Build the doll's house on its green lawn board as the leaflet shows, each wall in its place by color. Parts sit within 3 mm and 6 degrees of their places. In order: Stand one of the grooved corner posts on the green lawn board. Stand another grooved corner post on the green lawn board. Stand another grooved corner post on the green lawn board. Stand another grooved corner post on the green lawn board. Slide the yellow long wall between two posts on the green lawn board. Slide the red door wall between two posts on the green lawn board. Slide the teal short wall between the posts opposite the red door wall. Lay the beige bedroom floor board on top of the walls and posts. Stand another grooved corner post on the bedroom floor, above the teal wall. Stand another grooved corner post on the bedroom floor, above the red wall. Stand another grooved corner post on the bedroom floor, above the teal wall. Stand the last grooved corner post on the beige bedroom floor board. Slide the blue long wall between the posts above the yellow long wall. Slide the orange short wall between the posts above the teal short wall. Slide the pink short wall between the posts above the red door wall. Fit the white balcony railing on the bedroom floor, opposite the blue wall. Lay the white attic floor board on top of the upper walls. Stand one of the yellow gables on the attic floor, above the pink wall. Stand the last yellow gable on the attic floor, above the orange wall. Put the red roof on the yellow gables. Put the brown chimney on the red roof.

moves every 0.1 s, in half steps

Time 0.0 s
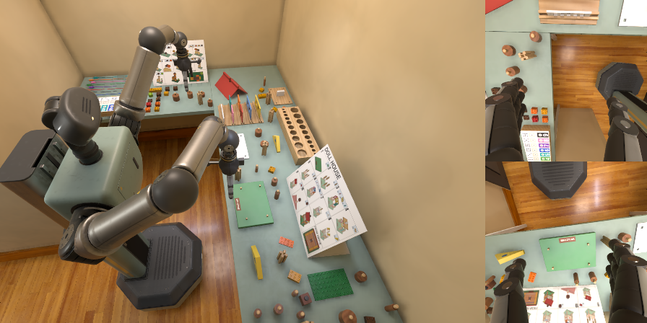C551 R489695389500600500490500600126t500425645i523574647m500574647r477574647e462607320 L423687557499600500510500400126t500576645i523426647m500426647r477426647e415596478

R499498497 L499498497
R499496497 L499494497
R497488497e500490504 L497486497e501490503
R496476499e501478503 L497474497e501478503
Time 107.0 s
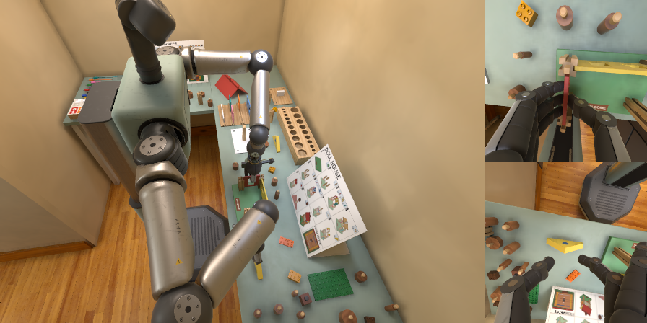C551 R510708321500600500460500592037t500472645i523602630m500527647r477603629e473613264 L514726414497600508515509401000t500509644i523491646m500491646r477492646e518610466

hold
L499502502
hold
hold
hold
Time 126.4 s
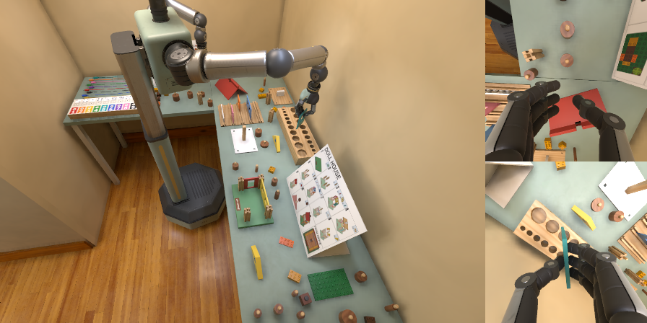C551 R583689491494600504419493559000t500491644i523508646m500508647r477508646e531598444 L440707621500600500486500599020t500519645i523482647m500482647r477482647e379611652

hold
hold
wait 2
R497498500
hold
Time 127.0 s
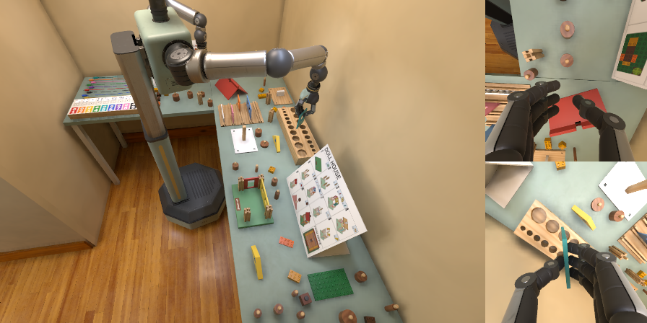C551 R583689492495600504420493559000t500491644i523508646m500508647r477508646e531598445 L440707621500600500486500599020t500519645i523482647m500482647r477482647e379611652

hold
hold
B500500497
Rt500523487 B500500490
R497500498502500501500 B500500479
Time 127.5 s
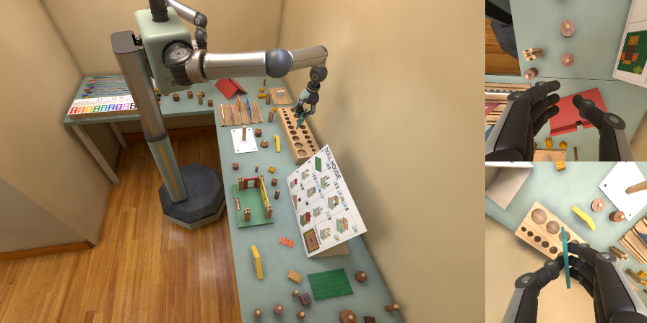C551 R583689490495600503420494560000t500491644i523508646m500508647r477508646e530598443 L441707621500600500487500599020t500519645i523482647m500482647r477482647e381611653

R498500496 B500500467
B500501456
B499501447
Rm500481490 B499500438
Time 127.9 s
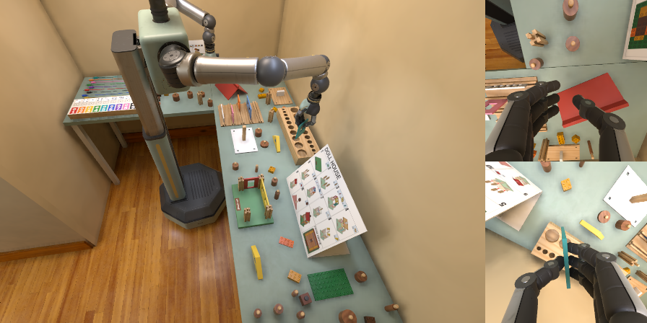C551 R580689471494600505427493568000t500491644i523508646m500508647r477508646e521598428 L453707617500600500497500600020t500519645i523482647m500482647r477482647e400611655

B500500433
B500501428
B499501423
B499501421
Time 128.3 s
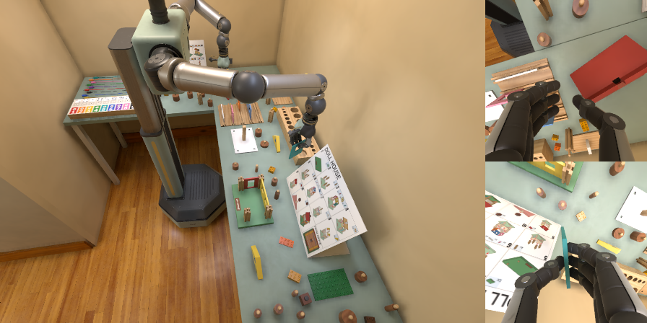C551 R566689431496600506445493583000t500491644i523508646m500508646r477508646e501598405 L478707603500600500521500598020t500519645i523482647m500482647r477482647e432611653

B500501423
B500501425
B499501428
B499501433
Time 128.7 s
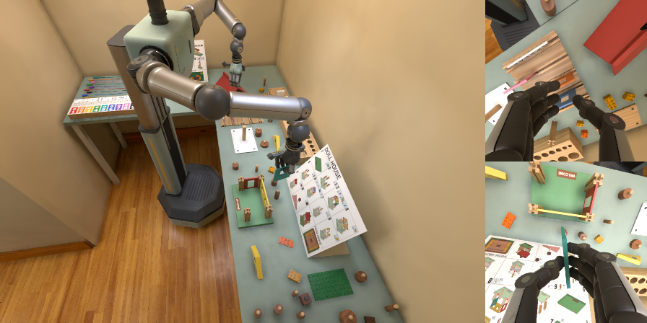C551 R545689397497600507466493594000t500491644i523508646m500508646r477508646e475598387 L497707584500600500543500590020t500519645i523482647m500482647r477482647e464611644

B500500440
B500500449
B500500459
B500501469
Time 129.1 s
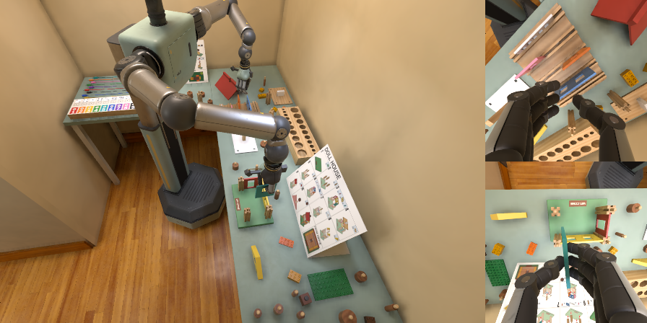C551 R525689376498600507481493598000t500491644i523508646m500508646r477508646e455598377 L508707569500600500557500582020t500519645i523482647m500482647r477482647e485611633

B500500481
B500500493
hold
hold
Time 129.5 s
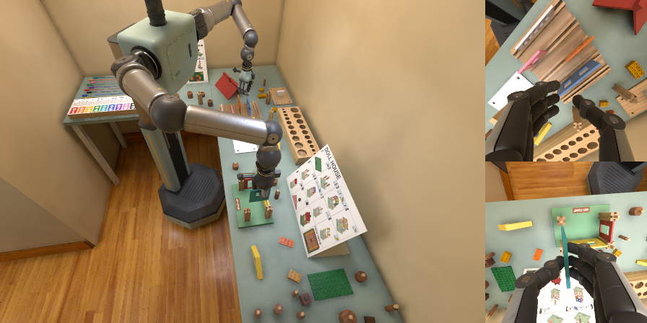C551 R521689373499600507484493598000t500491644i523508646m500508646r477508646e450598376 L510707565500600500559500580020t500519645i523482647m500482647r477482647e489611630

hold
hold
hold
R498520500
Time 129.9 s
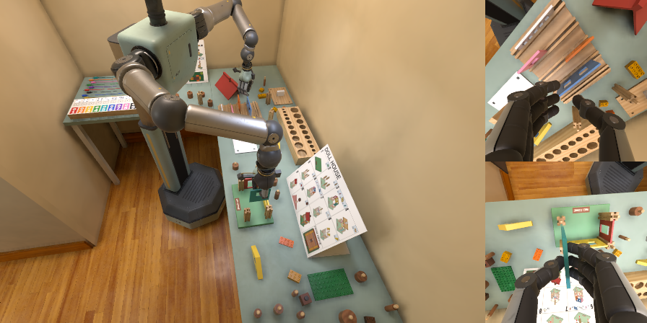C551 R521689373499600507484493598000t500491644i523508646m500508646r477508646e451598376 L510707566500600500559500581020t500519645i523482647m500482647r477482647e489611630

R498542500
R498546500t500523488m500480489
R500536500
R498524500
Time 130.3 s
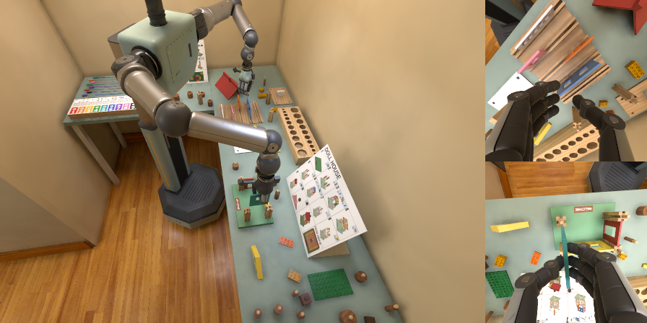C551 R521699373498600507484493598000t500491645i523508646m500508646r477508646e452603376 L510707566500600500559500581020t500519645i523482647m500482647r477482647e489611630

R498514500500500498500
hold
R496500500
hold
